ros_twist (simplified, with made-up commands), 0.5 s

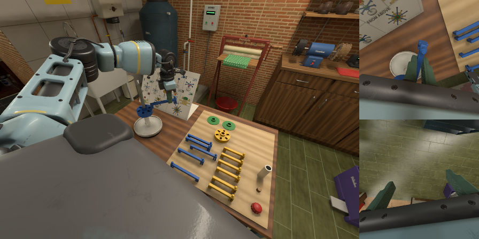R 367 -403 1198, 1 1 -100, 86 51 1, 110. L 521 458 1019, 1 -1 -100, -53 -85 1, 11. Base. Head 39 44. Camera 107 52 1424, 56 46 -69, 63 -78 0

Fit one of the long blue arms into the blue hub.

right_twist: {linear: {x: 0.000, y: 0.000, z: 0.000}, angular: {x: 0.00, y: 0.00, z: 0.00}}
right_gripper: {position: 0.110}
left_twist: {linear: {x: 0.034, y: 0.228, z: 0.037}, angular: {x: -0.01, y: 0.01, z: 1.20}}
left_gripper: {position: 0.000}
cmd_vel: {linear: {x: 0.000, y: 0.000}, angular: {z: 0.000}}
head: {pan: 0.00, tilt: 0.00}
